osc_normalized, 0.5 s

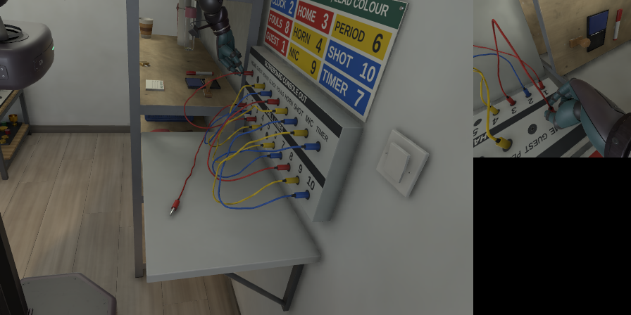R 688 286 279, 63 -53 -57, -4 71 -70, 4, tips 15 34 124, 16 61 126, 6 44 71, -10 41 62, -21 40 57. Base. Camera 351 -806 607, 28 81 -51, 96 -25 13

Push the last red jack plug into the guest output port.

[-0.352, -0.262, 0.054, 0.093, -0.052, -0.354, 0.72, 0.000, 0.000, 0.000, -0.008, 0.006, 0.002, 0.000, 0.000, 0.011, 0.001, 0.000, 0.016, -0.006, -0.003, 0.004, -0.001, -0.001, 0.002]
